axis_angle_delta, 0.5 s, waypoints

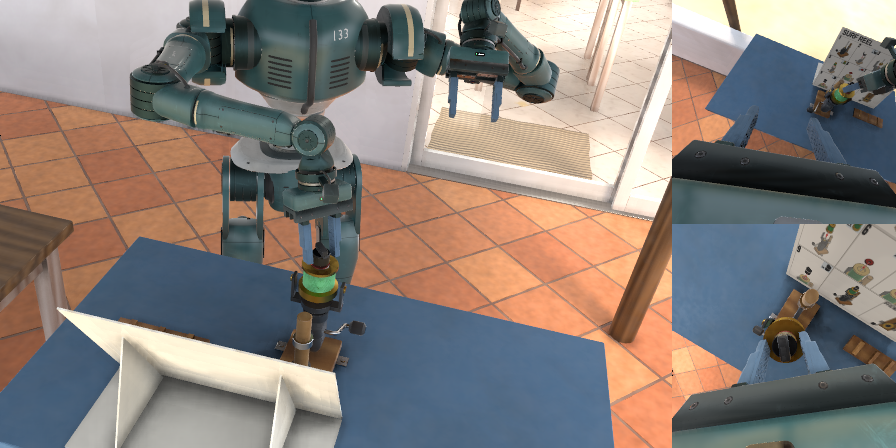R 563 -39 246, 26 9 -96, 33 -95 0, 43. L 398 267 435, 69 -18 -70, -25 -97 -1, 68. Base. Camera 1524 -261 970, -81 20 -56, 19 98 9

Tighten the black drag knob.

right position: 0.0 0.1 -0.2; rotation: -0.19 0.18 0.97 60.7
left position: 0.0 0.0 0.0
base: 0.0 0.0 0.0
